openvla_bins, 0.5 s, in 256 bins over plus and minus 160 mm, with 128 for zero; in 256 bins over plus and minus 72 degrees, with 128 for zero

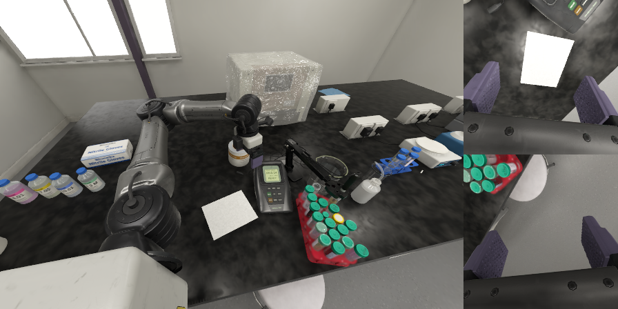R 452 213 222, -3 60 80, 85 44 -30, 94. L 59 1 558, 9 73 68, 46 58 -67, 94. Camera 644, 0 -72 -70

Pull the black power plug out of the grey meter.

128 128 128 128 128 128 255 176 88 193 111 92 110 79
